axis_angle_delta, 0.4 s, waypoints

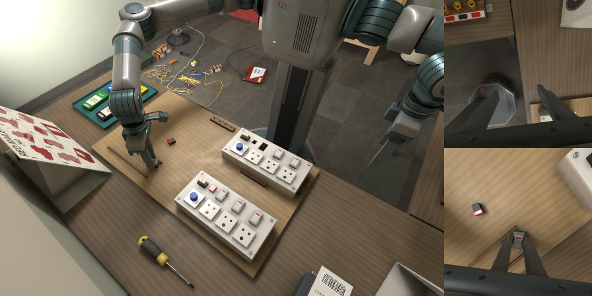R 726 -179 48, 0 0 -100, 77 64 0, 25. L 363 417 167, 0 0 -100, 100 0 0, 90. Base. Camera 950 320 727, -48 -39 -79, -60 80 -3

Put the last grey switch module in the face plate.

right position: -0.1 0.1 1.5; rotation: 0.83 -0.56 0.07 0.1; gripper: 0.0
left position: 0.0 0.1 0.0; rotation: 0.15 -0.35 -0.93 0.6
base: 0.0 0.0 0.0
